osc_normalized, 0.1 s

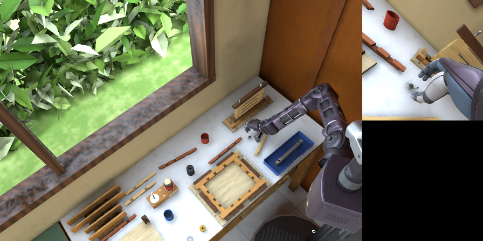R 407 -375 872, 0 0 -100, 86 -50 0, 34, tips 12 16 105, 20 62 105, 5 62 105, -8 34 55, -18 32 50. Base. Camera 287 491 2397, 28 -46 -85, -92 -37 -10

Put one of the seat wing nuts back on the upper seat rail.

[0.007, 0.002, -0.061, 0.000, 0.000, 0.021, 0.16, 0.000, 0.000, 0.000, 0.000, 0.000, 0.000, 0.000, 0.000, 0.000, 0.000, 0.000, 0.000, 0.000, 0.000, 0.000, 0.000, 0.000, 0.000]
